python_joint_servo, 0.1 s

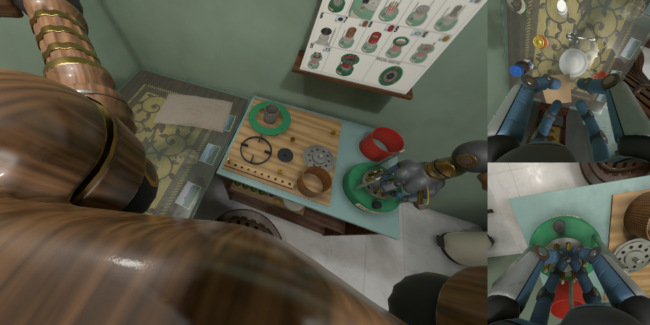R joints 89 80 -101 127 75 -88 1, 475 -448 916, 0 0 -100, 79 62 0, 7, tips 0 -13 178, 13 0 179, 0 13 179, -13 -1 179. L joints 45 99 72 115 -106 -103 -11, -7 732 1211, 0 0 -100, 88 -47 0, 50, tips 0 35 179, 35 0 178, 0 -35 178, -34 0 178. Torso joints 334. Base. Camera 90 23 1556, 39 16 -91, 37 -93 0
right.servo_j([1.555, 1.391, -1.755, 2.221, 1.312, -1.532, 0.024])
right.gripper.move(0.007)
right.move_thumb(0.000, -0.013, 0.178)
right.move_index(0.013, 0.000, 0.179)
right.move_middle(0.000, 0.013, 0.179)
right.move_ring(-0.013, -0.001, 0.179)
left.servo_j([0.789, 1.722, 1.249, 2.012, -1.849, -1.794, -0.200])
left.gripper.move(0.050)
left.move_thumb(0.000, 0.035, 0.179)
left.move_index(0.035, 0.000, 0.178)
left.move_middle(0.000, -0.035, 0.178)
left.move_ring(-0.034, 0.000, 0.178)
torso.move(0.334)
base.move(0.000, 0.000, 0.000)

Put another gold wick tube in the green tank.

right.servo_j([1.555, 1.389, -1.761, 2.222, 1.303, -1.531, 0.027])
right.gripper.move(0.000)
right.move_thumb(0.000, -0.007, 0.175)
right.move_index(0.001, 0.000, 0.172)
right.move_middle(0.000, 0.002, 0.172)
right.move_ring(-0.001, 0.000, 0.172)
left.gripper.move(0.051)
left.move_index(0.035, 0.000, 0.179)
left.move_middle(0.000, -0.035, 0.179)
left.move_ring(-0.035, 0.000, 0.179)
